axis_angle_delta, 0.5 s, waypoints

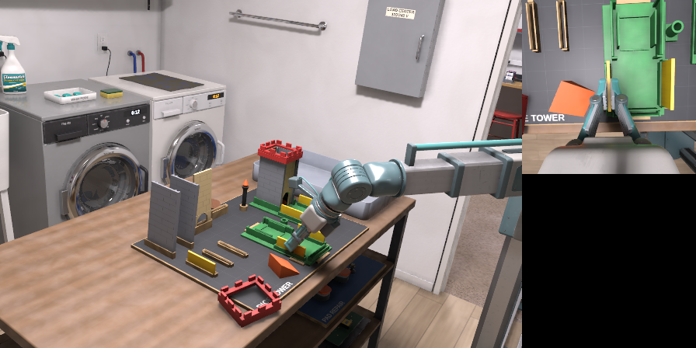R 551 -536 46, 0 -51 -86, -100 -1 0, 4. Base. Camera 1447 -46 609, -77 -52 -36, -59 80 10

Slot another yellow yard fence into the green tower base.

position: 0.0 0.0 -0.1; rotation: -0.75 -0.41 -0.51 0.3; gripper: 2.1
base: 0.0 0.0 0.0
